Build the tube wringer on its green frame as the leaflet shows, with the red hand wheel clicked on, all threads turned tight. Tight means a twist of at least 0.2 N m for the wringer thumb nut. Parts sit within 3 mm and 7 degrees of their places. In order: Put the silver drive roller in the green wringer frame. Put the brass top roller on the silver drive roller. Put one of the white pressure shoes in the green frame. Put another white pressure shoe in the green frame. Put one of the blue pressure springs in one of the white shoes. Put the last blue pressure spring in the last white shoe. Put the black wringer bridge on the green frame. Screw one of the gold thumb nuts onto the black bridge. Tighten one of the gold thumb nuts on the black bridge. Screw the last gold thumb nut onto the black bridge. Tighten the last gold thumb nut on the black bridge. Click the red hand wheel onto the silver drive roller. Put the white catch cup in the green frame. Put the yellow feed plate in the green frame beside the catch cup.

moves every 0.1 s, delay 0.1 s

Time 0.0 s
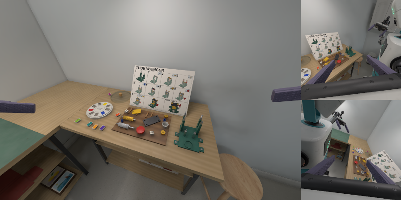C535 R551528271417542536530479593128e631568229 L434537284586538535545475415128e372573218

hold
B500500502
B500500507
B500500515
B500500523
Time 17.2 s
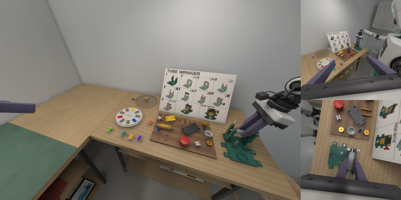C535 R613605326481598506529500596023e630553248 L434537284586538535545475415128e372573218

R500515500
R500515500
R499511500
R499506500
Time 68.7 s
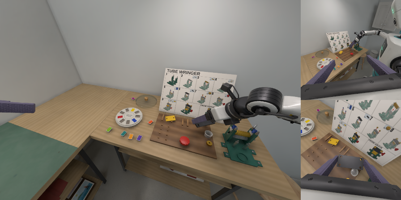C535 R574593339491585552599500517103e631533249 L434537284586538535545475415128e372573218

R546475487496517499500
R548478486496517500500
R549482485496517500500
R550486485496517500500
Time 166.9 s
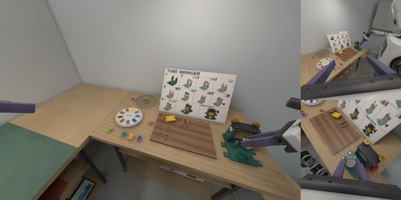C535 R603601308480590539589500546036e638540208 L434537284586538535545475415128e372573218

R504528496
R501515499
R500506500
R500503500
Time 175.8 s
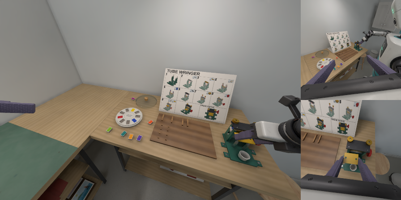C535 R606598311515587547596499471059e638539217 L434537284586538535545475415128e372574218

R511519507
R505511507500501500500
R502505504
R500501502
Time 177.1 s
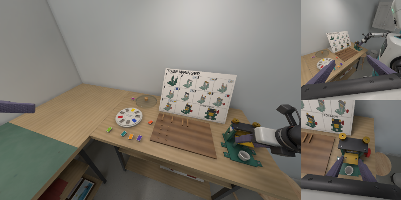C535 R609605314514587548596500470059e638539218 L434537284586538535545475415128e372573218

R500505500
R500505500
R500505500500500501500
R500504500
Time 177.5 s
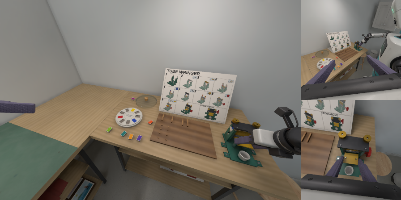C535 R609607314514587547596501471059e638540218 L434537284586538535545475415128e372573218

R500503500
hold
hold
R500501500500500500510
hold
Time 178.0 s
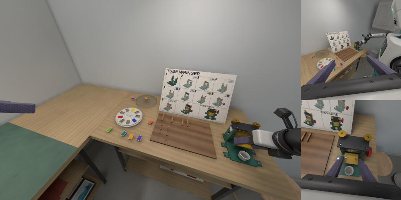C535 R609608314514587548595501470059e638540218 L434537284586538535545475415128e372574218

hold
hold
R499496498
R498490494
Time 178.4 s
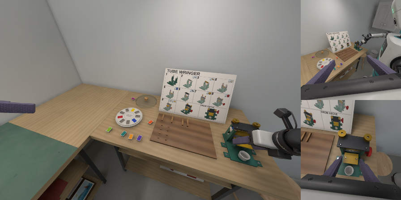C535 R609607313514587548596501470069e638540218 L434537284586538535545475415128e372573218

R497481490
R496472486
R495466485
R495464484
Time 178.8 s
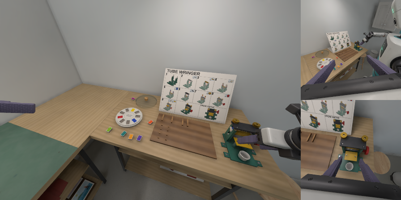C535 R607596308514587548596501470069e638539212 L434537284586538535545475415128e372573218

R496463484
R496464484
R496469486
R497476489
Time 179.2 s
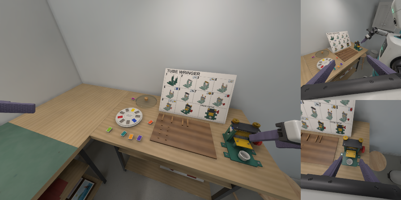C535 R605581301514587548596501470069e638539209 L434537284586538535545475415128e372573218

R498485493
hold
hold
hold
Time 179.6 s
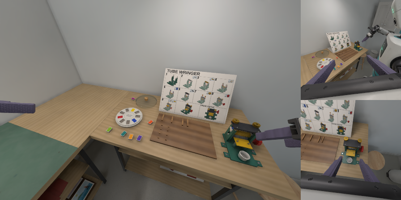C535 R605577299514587548596501470069e638539209 L434537284586538535545475415128e372573218

hold
hold
hold
hold
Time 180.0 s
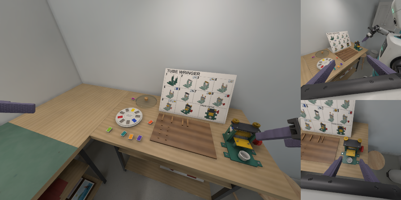C535 R605577299514587548595501470069e638539209 L434537284586538535545475415128e372573218

hold
hold
hold
hold
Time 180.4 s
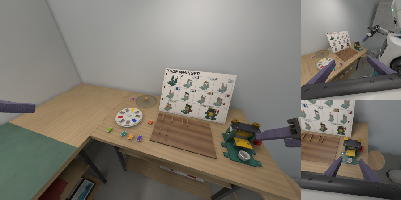C535 R605577299514587548595501470069e638539209 L434537284586538535545475415128e372573218

done
